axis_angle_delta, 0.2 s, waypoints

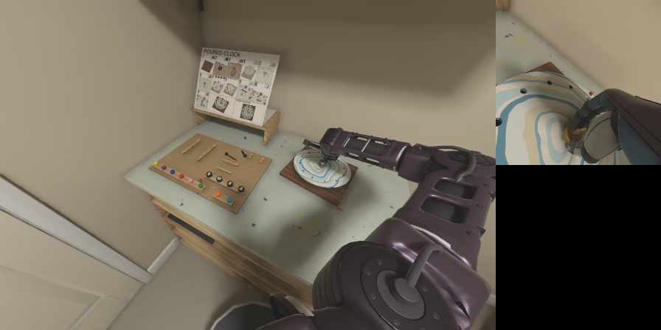R 367 -591 58, 0 -1 -100, 32 -95 0, 16, tips 7 25 103, 18 53 105, 6 54 105, -9 36 47, -18 35 43. Base. Head -34 44. Camera 120 -50 533, 60 -40 -69, -56 -83 0

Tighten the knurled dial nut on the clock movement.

position: -0.2 0.0 0.0; rotation: 0.07 0.09 -0.99 5.0; gripper: 0.1; thumb: 1.1 2.9 -1.2; index: -0.1 -1.6 -0.6; middle: -0.1 -1.4 -0.6; ring: 0.0 -0.1 0.0; little: 0.0 0.0 0.0
base: 0.0 0.0 0.0
